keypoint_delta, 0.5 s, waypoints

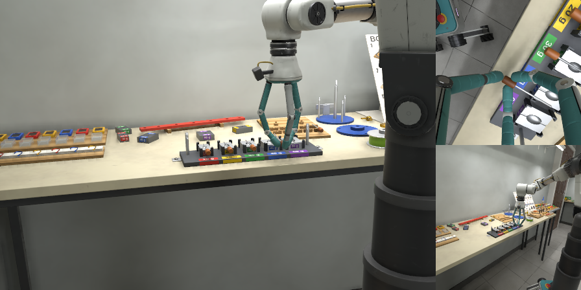R 145 294 1060, 0 100 0, -17 0 99, 13, tips 0 -15 200, 10 5 201, -11 5 201. Base. Camera 342, -1 27 96, 100 3 0

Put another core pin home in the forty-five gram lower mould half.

R495502513500499497504502472t500500500i490499497m509498497 B500500500
